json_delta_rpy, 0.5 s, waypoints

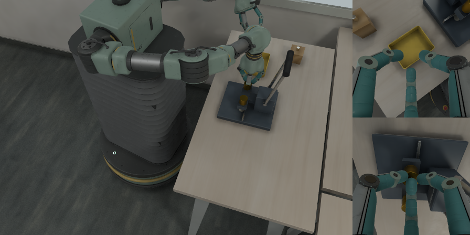R 513 118 109, 0 4 -100, 96 -26 -1, 5, tips 0 -15 144, 9 14 144, 0 1 137. L 429 342 165, 56 -28 -78, -1 -94 34, 30, tips 0 23 146, 20 -12 146, -20 -12 146. Base. Camera 747 -793 1163, -32 48 -82, 87 49 -5

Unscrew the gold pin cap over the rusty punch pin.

{"right": {"position": {"x": -1.0, "y": -2.6, "z": 6.6}, "rotation": {"roll": -0.4, "pitch": 0.2, "yaw": -54.6}, "grip": 0.28, "thumb": {"thumb_x": 0.0, "thumb_y": -14.0, "thumb_z": 3.0}, "index": {"index_x": 14.9, "index_y": -0.1, "index_z": 1.9}, "middle": {"middle_x": -23.1, "middle_y": 13.0, "middle_z": 9.4}}, "left": {"position": {"x": -0.9, "y": -0.5, "z": 0.8}, "rotation": {"roll": 0.1, "pitch": -0.1, "yaw": 0.0}, "thumb": {"thumb_x": 0.0, "thumb_y": 0.2, "thumb_z": 0.4}, "index": {"index_x": 0.2, "index_y": -0.1, "index_z": -0.3}, "middle": {"middle_x": 0.0, "middle_y": -0.2, "middle_z": -0.3}}, "base": {"forward": 0.1, "left": 0.0, "turn_left": 0.0}}
